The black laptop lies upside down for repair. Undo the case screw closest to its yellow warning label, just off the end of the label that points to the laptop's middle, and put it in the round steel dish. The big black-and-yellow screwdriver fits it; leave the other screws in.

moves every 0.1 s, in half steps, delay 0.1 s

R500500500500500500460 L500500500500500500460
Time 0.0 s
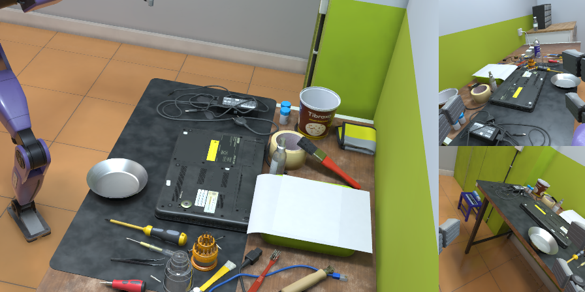C538 R370701535582527550556477420128e273742543 L480677647532512406406495467128e400708750

R511498496499504503460 L506500492498504501460
R528496489499510509460 L514500479495512504460
R556492478497520518500 L530498455492524507460
R585488464496532527500 L543496432487534511460
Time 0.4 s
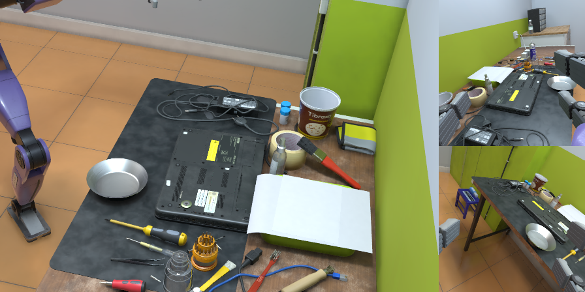C538 R377700532584534543551480416123e275738538 L483677642522509403403491477097e410711746

R600484457493540530460e548428432 L550494415485540511460
R602482457493540530460 L550492408487542511478
R602482457493540530460 L545486406490540509500
R600482457493542532460 L540482403494536506500
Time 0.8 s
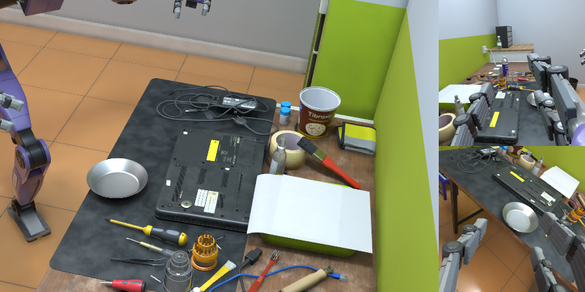C538 R397697524582553520532486406065e284725527 L493675624493500400402483507055e432714732

R600482457493542532469e612416458 L536478402496532506500
R600482457493540530500 L531474402499530504500
R600482459493540530500 L523468400505524503500
R600482457493540532500 L512462401509518501500
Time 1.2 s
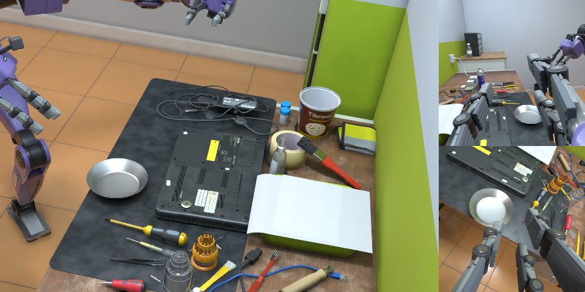C538 R419693515569572494506486401026e309706517 L500670602467497406408480533055e455705709

R600480459493540532500 L502456403515510500500
R601480461493540530500 L497452404518504498500
R590482467492538528500 L490454415520498496500
R575486472493532523500 L484460432520492496500
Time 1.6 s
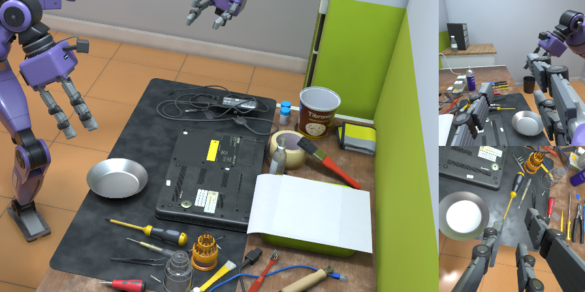C538 R444689504541587472478480405026e346680524 L500658579459509409410476538055e467681689

R567486474494528521500 L481462441520490498500
R554488478495522516500 L478462446522490497500
R540492487495514510500 L477462449522486497500e502462474
R528496489496510508500 L473462450522484497500e507486464
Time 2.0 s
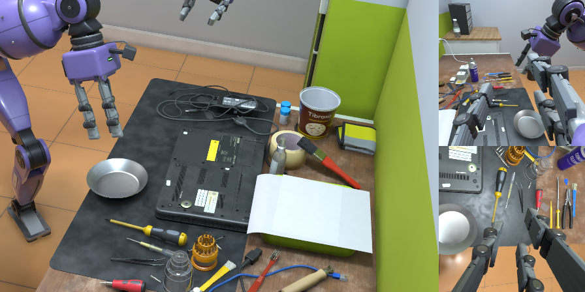C538 R455687500525590465467474409026e362667535 L497650568465523409408474529055e468669685

R519496494496508506500 L466462448525482498500e513492448
R510498499496504501500 L462456447528478497500e514490432
L456450447530476497500e512488414
L450446449533472498500e509482390
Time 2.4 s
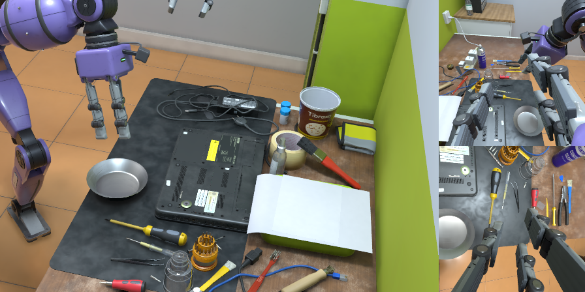C538 R458686499520590462463471412026e370661544 L490641558479542412405472509055e470666673

L451452453531470498500e501470386
L463460464523476499500
L472472478516484497500
L486486490508492498500
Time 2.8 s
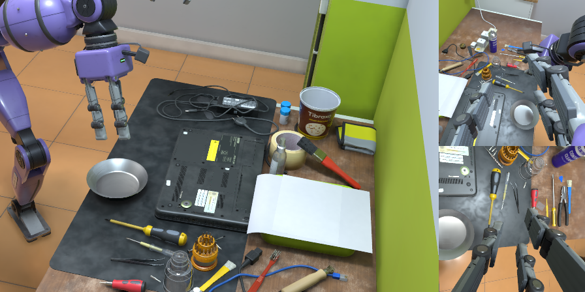C538 R458687499520590462464471412026e370661544 L480630549497562421405474484055e470658649

hold
L499502498
hold
hold
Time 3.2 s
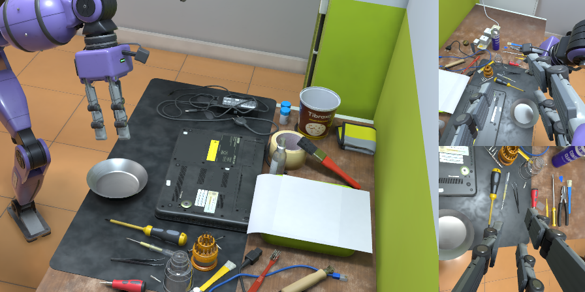C538 R458687499521590462464471411026e370662543 L480630549498562422405474483055e470657648

R500506500e502506499 L500508500e499508498
R502520499e500516494 L501522497e501522496
R501536497e498528486 L503536497501500502500e504534494
R501542496e495530483 L503542497e505534503
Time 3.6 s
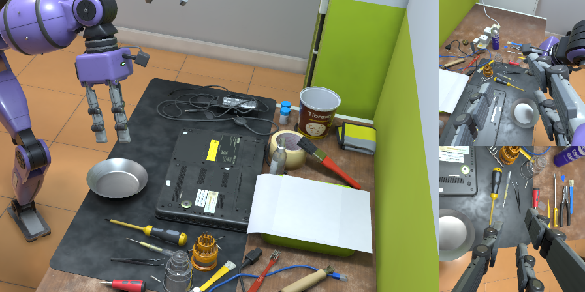C538 R458691498520590462464471411026e369665542 L480635548497562422405474482055e471662648

R499532498502500499500e495522485 L501532497500500500500e503526503
R501534502e498528486 L500532500e505532496
R500532500e500532485 L500532500e504536494
R499534498e500532485 L502532499e504534494
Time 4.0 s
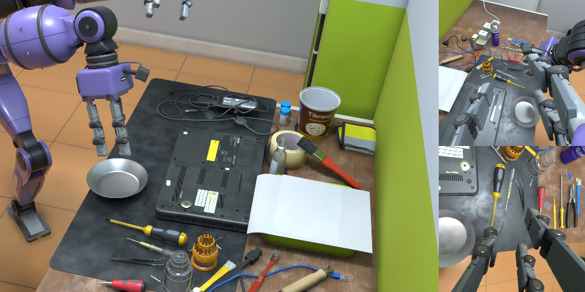C538 R458699498520590463463472411026e368672538 L480643548497562422405474482055e472670648

R500526500e500526487 L500526500e503526495
R500530500e500530485 L500530500e503532497
R500532500e501534485 L500532500e504536492
R501536497e501534483 L501536497e508540491
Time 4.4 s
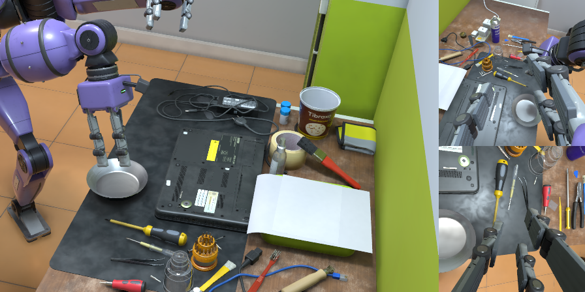C538 R458706498520591463464472411026e368679535 L480649548497562422405474482055e473677647

R500540500e501540483 L499540498e508546493
R500532500e501532485 L498530501e506536494
R500532500e501534485 L500534500e507538496
R498532501e501536485 L501534502e506538492
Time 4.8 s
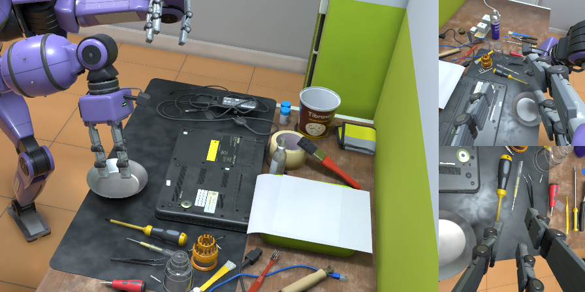C538 R458714498520590463464472411026e367688531 L480657548497562422405474482055e475687646

R500532500e501534485 L502532499e508536491
R500532500e501534485 L500530500e508536491
R500534500e501534485 L498534501e506540492
R500528500e500530487 L498530501e506536492
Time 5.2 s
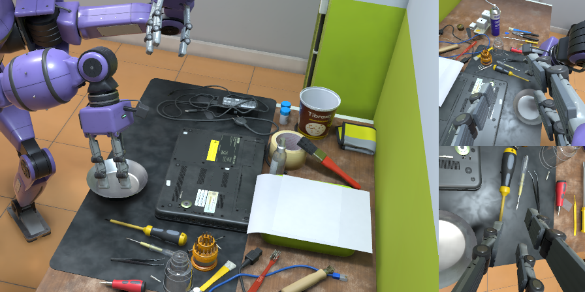C538 R458722498521590463464472411026e367696528 L480665548497562422405474482055e476695644

R501524502e501528489 L498526501e506532492
R498526501e500528487 L499526503e504532494
R498526501e498526486 L499526503e504532494
R498520501e500524487 L499520503e506532486
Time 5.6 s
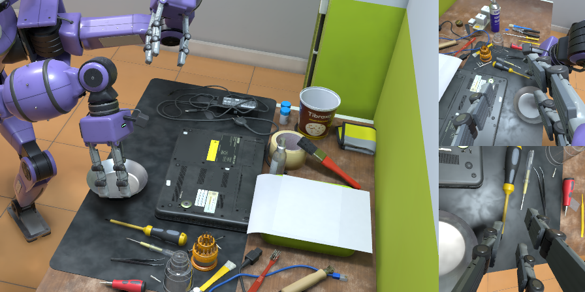C538 R458727498521590463464472411026e367702525 L480671548497562422405474482055e477703643

R499508503498500501500 L499508503e503522489
L499500503e501508496
R499496503
L500502500500500500500
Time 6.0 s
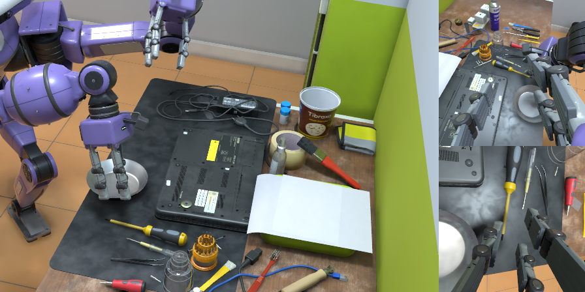C538 R458728499521590462464471412026e367703524 L480671549497562422405474483055e478705641

hold
hold
R501508497503500503500
R504522494507500508500
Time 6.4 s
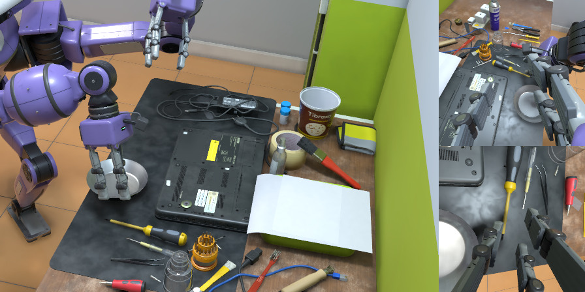C538 R458728499520590462464471411026e367703524 L480672549497562422405474483055e478705641

R510540491509498514500
R513552487513496521500
R511554488513498521500
R509548489509498516500
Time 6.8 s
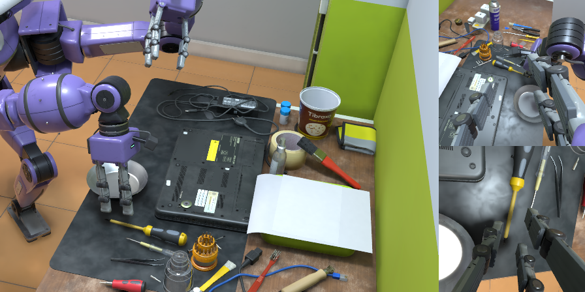C538 R460738496509595471469475408026e375704531 L480672549497562422405474482055e478705641

R505540490505498509500
R502530493
R502522493
R500516494
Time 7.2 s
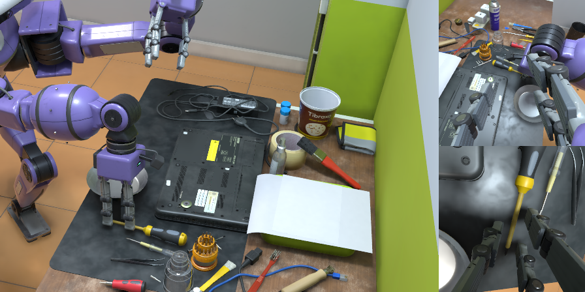C538 R461746494503597474471477407026e382706539 L480672549497562422405474482055e478705641

R502510499 L500502500
L499502498
R501508497500500500474
hold
